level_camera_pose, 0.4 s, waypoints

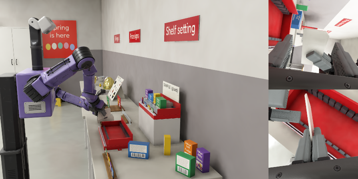R -203 448 1591, 33 77 55, 85 1 -52, 7. L -203 454 1667, 68 4 -74, 1 -100 -5, 75. Base. Camera 628, 0 18 98, 100 0 0
R449612648533577555585501448007 L449613667568504426501400495075 B500500500

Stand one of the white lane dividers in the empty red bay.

R457619643547577544569500427000 L445620689570543443508416447075
